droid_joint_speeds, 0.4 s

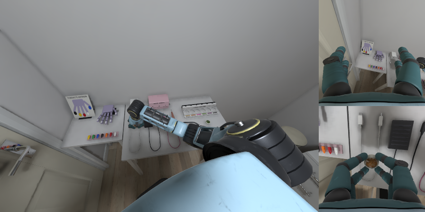R joints 23 14 -35 90 20 -89 145, 505 -106 912, 22 7 -97, -33 -93 -14, 16, tips 19 -17 131, 19 15 131, -19 14 131, -19 -15 131. L joints 8 40 40 142 71 -88 104, 437 318 1330, 88 -31 -37, -27 -95 14, 112, tips 19 66 131, 19 -66 131, -19 -66 131, -19 66 131. Torso joints 839. Base. Head -33 50. Camera 119 -40 1535, 54 -35 -77, -54 -84 0

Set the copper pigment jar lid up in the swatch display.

[-0.08, 0.02, 0.12, 0.12, -0.11, -0.04, -0.21, 0.89, 0.000, 0.000, 0.000, 0.000, 0.000, 0.000, 0.000, 0.000, 0.000, 0.000, 0.000, 0.000, -0.01, -0.01, 0.00, 0.00, 0.00, 0.00, -0.01, 0.00, 0.000, 0.000, 0.000, 0.000, 0.000, 0.000, 0.000, 0.000, 0.000, 0.000, 0.000, 0.000, 0.001, 0.000, 0.000, 0.000, 0.00, 0.00]
